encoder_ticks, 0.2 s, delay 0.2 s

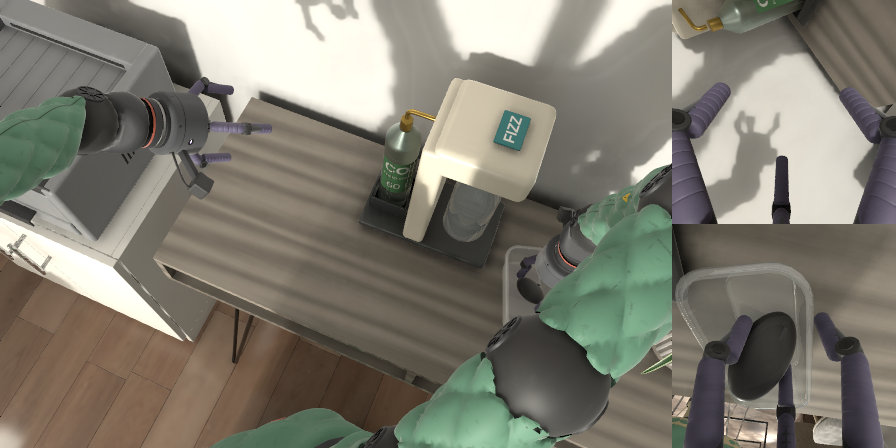R joints 64 30 10 105 159 -21 -45, 240 -578 43, 0 5 -100, -1 -100 -5, 65. L joints -19 29 25 83 50 33 -2, 567 -163 327, 15 -76 -64, -29 58 -76, 101. Torso joints 264. Camera 45 -112 1069, 39 -15 -91, -36 -93 0
2776,2389,2161,3239,3862,1809,1537,65,1830,2378,2338,2993,2611,2425,2027,101,264

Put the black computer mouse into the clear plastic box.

2776,2394,2162,3236,3858,1811,1540,89,1830,2379,2338,2993,2611,2426,2028,101,265
